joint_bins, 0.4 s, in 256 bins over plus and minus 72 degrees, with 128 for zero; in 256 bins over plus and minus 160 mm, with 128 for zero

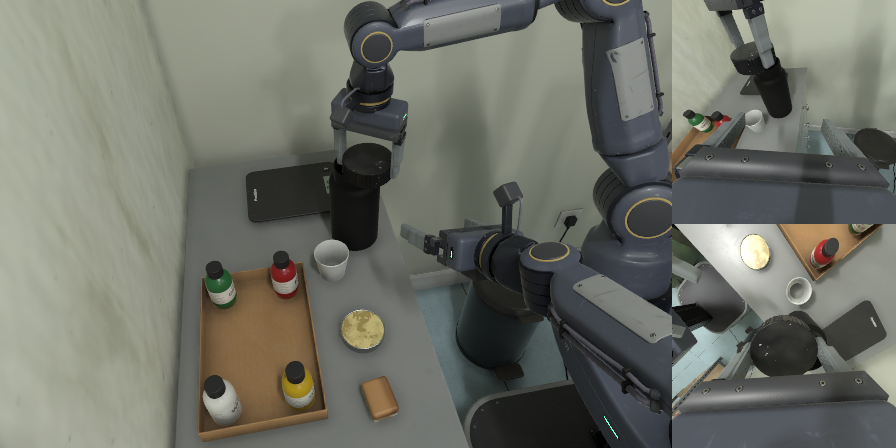R joints 21 18 17 79 -25 82 -58, 469 -357 250, 0 1 -100, 82 -57 0, 86. L joints -8 47 47 113 47 -12 70, 383 -219 212, 26 -85 -46, -95 -16 -26, 110. Torso joints 495. Camera 616 251 771, -10 -67 -73, -98 17 -3

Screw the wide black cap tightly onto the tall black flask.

137 133 128 116 127 131 95 176 126 172 142 118 95 85 148 255 128
